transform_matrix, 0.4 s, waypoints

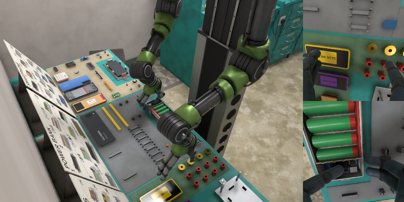R 183 -122 825, 8 0 -100, 100 1 8, 38, tips 0 -26 126, 12 29 131, -12 29 131. L 313 246 882, 13 0 -99, -99 0 -13, 126, tips 0 74 145, 12 -72 147, -12 -73 147. Base. Camera 695 623 1670, -42 -61 -67, -83 56 2
right matrix: -0.007 0.997 0.079 0.183 1.000 0.007 0.001 -0.122 0.001 0.079 -0.997 0.825; gripper: 0.038; thumb: 0.000 -0.026 0.126; index: 0.012 0.029 0.131; middle: -0.012 0.029 0.131
left matrix: -0.004 -0.991 0.130 0.313 -1.000 0.004 0.002 0.246 -0.002 -0.130 -0.991 0.882; gripper: 0.126; thumb: 0.000 0.074 0.145; index: 0.012 -0.072 0.147; middle: -0.012 -0.073 0.147
base: 0.000 0.000 0.000

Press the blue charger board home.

right matrix: -0.003 0.994 0.108 0.193 1.000 0.003 0.000 -0.127 0.000 0.108 -0.994 0.860; gripper: 0.051; thumb: 0.000 -0.039 0.137; middle: -0.012 0.028 0.131
left matrix: -0.004 -0.992 0.129 0.315 -1.000 0.004 0.002 0.246 -0.003 -0.129 -0.992 0.882; gripper: 0.091; thumb: 0.000 0.052 0.146; index: 0.012 -0.052 0.147; middle: -0.012 -0.053 0.147
